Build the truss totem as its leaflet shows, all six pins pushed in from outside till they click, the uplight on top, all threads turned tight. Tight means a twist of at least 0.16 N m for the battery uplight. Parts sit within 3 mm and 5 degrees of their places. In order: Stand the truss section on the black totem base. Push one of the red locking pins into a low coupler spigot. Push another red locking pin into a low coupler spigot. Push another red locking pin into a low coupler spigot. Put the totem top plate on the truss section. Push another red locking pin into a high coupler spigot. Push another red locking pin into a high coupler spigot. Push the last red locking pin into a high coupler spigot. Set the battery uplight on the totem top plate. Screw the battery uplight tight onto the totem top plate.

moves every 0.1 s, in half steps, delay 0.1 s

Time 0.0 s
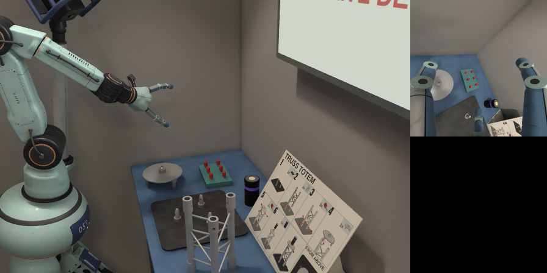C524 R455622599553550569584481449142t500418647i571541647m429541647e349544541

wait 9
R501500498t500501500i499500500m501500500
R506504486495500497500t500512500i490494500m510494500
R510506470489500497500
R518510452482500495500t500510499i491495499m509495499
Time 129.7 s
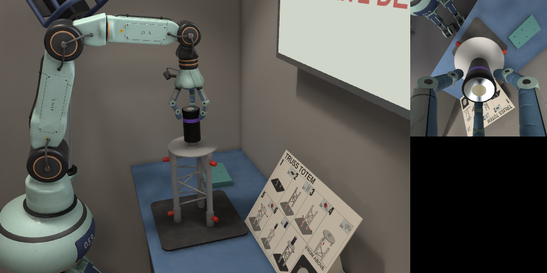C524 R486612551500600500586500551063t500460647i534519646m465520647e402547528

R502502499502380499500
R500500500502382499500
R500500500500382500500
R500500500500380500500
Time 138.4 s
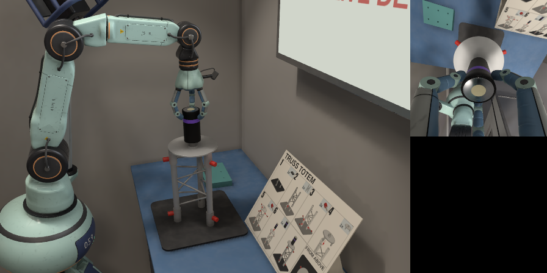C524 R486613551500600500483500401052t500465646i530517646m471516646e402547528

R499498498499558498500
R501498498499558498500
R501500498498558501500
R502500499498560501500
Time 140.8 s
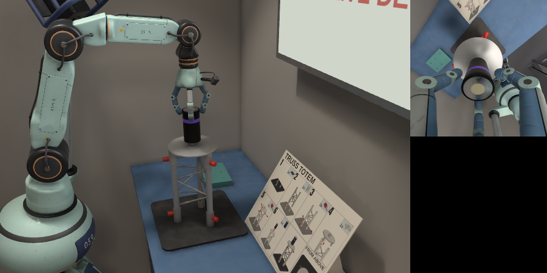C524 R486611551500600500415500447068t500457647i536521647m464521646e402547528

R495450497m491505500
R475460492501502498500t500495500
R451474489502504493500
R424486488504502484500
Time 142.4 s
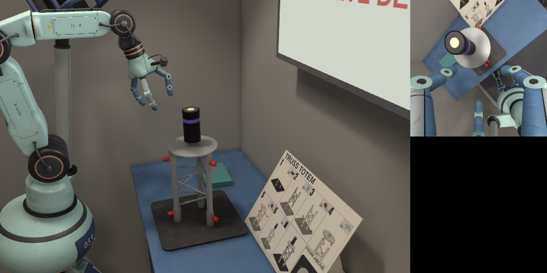C524 R459598546531595506420529448090t500447647i546526647m454526646e358545514

hold
hold
hold
hold
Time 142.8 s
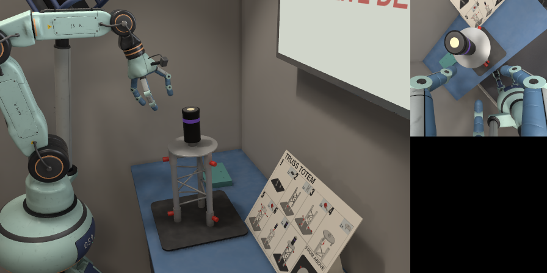C524 R459598546531595506420529448090t500447647i546526647m454526646e358545514

done
